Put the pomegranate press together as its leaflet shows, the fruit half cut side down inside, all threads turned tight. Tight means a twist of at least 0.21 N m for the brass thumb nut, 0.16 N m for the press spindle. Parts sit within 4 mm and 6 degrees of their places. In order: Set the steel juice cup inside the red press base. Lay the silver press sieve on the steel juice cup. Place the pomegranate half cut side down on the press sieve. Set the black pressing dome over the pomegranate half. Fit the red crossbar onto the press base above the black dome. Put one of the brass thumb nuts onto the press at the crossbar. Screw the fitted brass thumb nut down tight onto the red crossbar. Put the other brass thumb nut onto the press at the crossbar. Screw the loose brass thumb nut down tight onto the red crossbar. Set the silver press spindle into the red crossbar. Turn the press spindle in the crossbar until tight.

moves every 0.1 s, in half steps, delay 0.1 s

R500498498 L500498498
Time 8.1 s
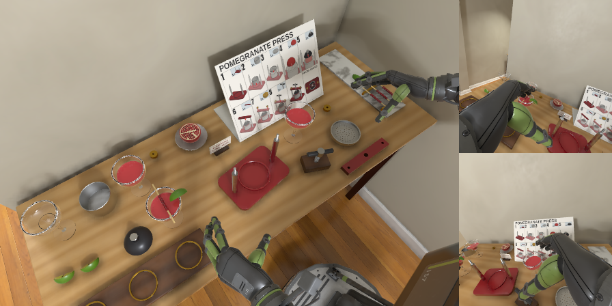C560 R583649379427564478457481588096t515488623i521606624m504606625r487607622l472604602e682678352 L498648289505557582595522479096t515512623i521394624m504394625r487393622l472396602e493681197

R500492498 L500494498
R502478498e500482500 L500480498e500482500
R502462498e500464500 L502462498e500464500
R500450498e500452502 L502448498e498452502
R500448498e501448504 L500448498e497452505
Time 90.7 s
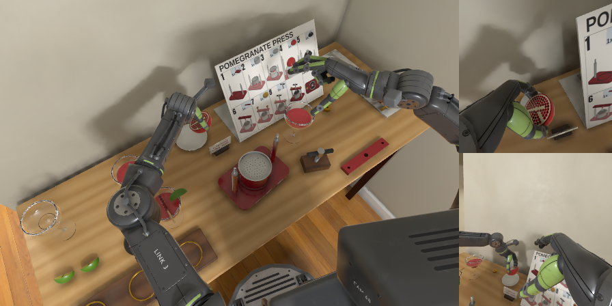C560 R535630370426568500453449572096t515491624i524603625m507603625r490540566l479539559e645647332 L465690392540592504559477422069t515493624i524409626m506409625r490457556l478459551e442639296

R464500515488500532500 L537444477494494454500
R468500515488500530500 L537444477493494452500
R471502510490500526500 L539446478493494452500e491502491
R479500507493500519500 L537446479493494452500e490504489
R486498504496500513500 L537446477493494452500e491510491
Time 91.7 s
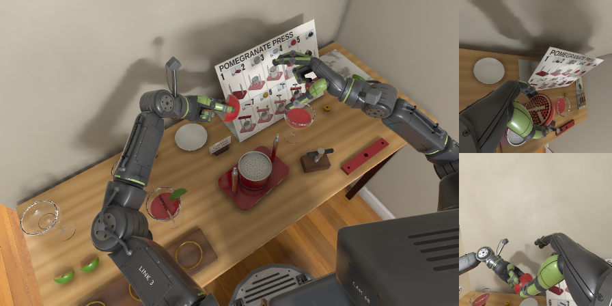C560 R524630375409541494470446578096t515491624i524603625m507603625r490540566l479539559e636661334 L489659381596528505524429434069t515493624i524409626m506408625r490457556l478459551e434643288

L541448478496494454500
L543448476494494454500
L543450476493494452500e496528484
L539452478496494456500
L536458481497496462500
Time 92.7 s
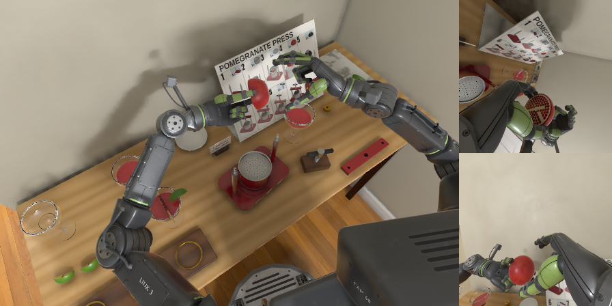C560 R524630375409541494470446578096t515491624i524603625m507603625r490540566l479539559e636661334 L506637373594467513481421441069t515493624i524409626m506408625r490457556l478459551e433656282

hold
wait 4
R493504497500502500500 L502496498
R485510496502504502500 Lt503486500
R475514497502504502500
R469516496502504502500 L499498496
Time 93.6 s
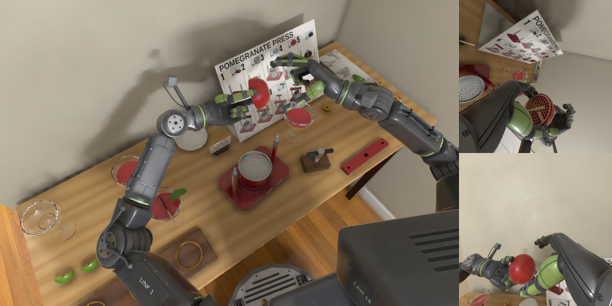C560 R522632375409540496472445579096t515491624i524603625m507603625r490540566l479539559e635663334 L506637373594467513481421441069t515493624i524409626m506408625r490457556l478459551e433656282

R465518497
R465516495e467520507
R469512496e471514506
R475508495e475512506 Lt500486499
R485506496e482510503
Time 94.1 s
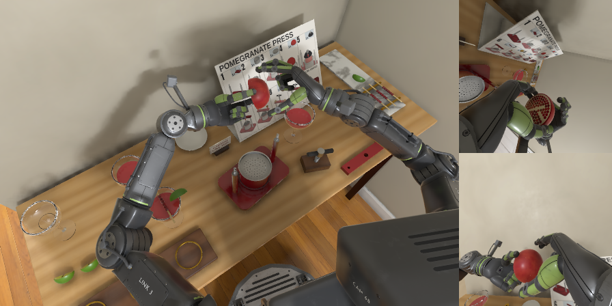C560 R513636375408540497473444578096t515491624i524603625m507603625r490540566l479539559e626670335 L506637373594467513481421441069t516493625i524409626m506409625r490457556l478459551e433656282

R492502497e490506501
Re496500503
hold
hold
hold
Rt500507501i500494501m499495500
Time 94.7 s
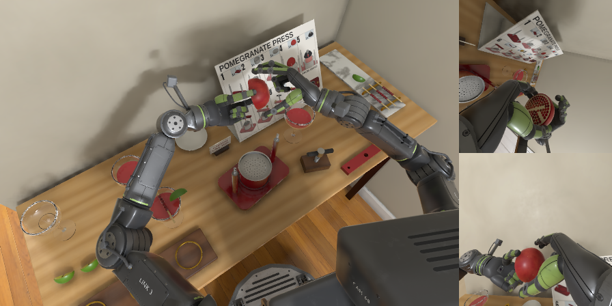C560 R512637375408540497473444578096t515491624i524603625m507603625r490540566l479539559e624671335 L506637373594467513481421441069t515493624i524409626m506408625r490457556l478459551e433656282

hold
Rt499506500i500495500m500495500
Rt499504500i500497500m500495500
Rt500504500i500497500m500495500
Rt500505500i500496500m500495500
Rt500504500m500495500
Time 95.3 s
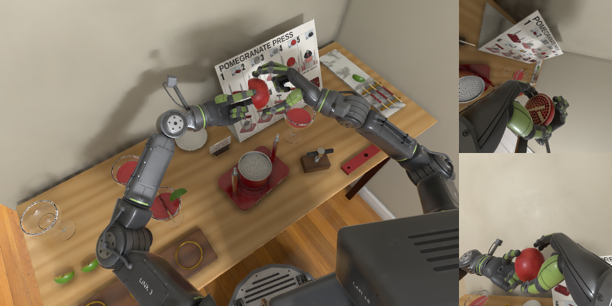C560 R512637375408540497473444578080t515500624i524596626m506595625r490540566l479539559e624671335 L506637373594467513481421441069t515493624i524409626m506408625r490457556l478459551e433656282

Rt500504500i500497500m500495500
Rt500504500i500497500m500495500
Rt500504500i500497500m500501500
Rt500499500i500497500m500501500
Ri500497500
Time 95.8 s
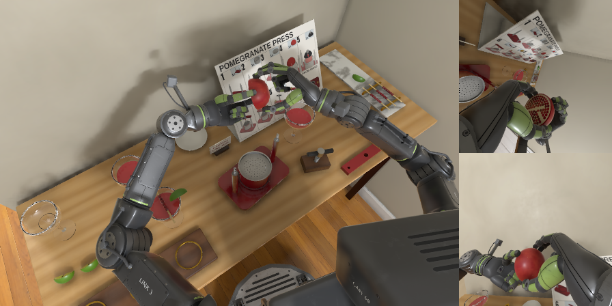C560 R512637375408540497473444578071t515505624i524590626m506592625r490540566l479539559e624671335 L506637373594467513481421441069t515493624i524409626m506408625r490457556l478459551e433656282

Rt500501500i500501500
Rt500507500i500499500m500497500r500500499
Rt500512500i500496500m500495500r500500497l500500498
Rt501514500i499494500m500493500l501500497
Rr500500497
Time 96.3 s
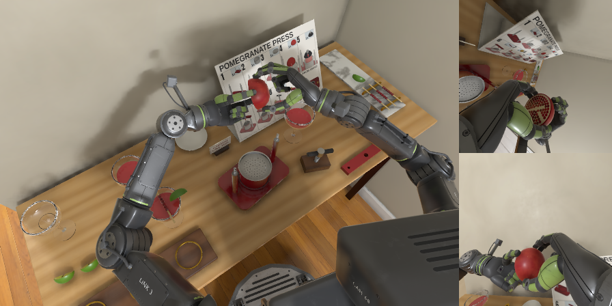C560 R512637375408540497473444578069t515506624i524589626m506591625r490540564l478539558e624671335 L506637373594467513481421441069t515493624i524409626m506408625r490457556l478459551e433656282

Rt501513499i499494500m500492499r500500497l501501498
Rr500500497l501500498
Rr500500497l500500498
Rr500500497l500500498
hold
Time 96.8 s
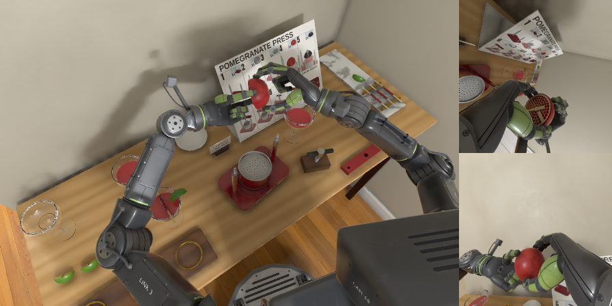C560 R512637375408540497473444578068t515507624i524589626m506590625r490540560l479540554e624671335 L506637373594467513481421441069t515493624i524409626m506408625r490457556l478459551e433656282

Rr500501498l500501498
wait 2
Rt500513500r499501499l500501498 Lt501493500i500504500m500503500
Lt500499500i500501500m500501500
Lt500502500i500498500m500498500
Rr500501499 Lt500504500i500496500m500496500
Lt500512500i500491500m500490500r500501502l500501501
Lt500516499i500487499m500485500r500504504l501502505
Lt500512499i500492499m500491500r500501505l500501504
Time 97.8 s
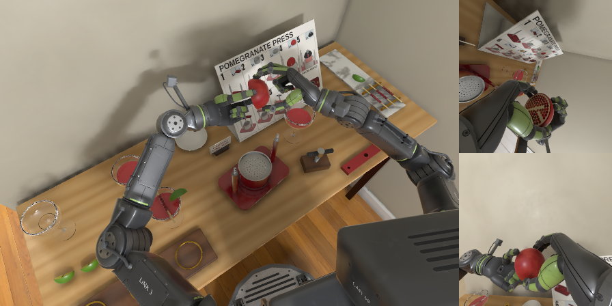C560 R512637375408540497473444578066t514507624i523588625m506590625r490542556l478542551e624671335 L506637373594467513481421441082t515499624i524403625m506403625r490457556l478459551e433656282

Lt500504499i500499500m500498500r500501503l500501503
Lm500503500r500499504l500501504
Lr500500504l501501504
Ll501500504
L495500497r500500502
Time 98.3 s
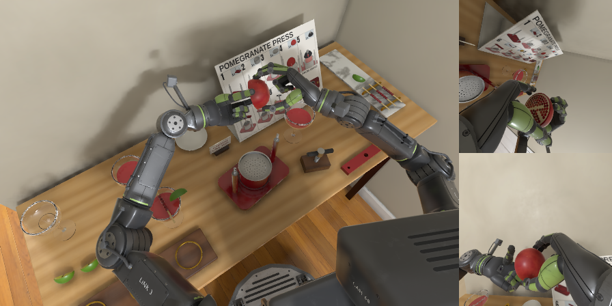C560 R512637375408540497473444578066t514507624i523588626m506589625r490542556l478542551e624671335 L506637373594467513481421441096t515511623i524396625m506395625r490459563l478461558e433656282

L488504498r500500502
L475508497r500501501
L465514495r500501501
L457518496
L461514497
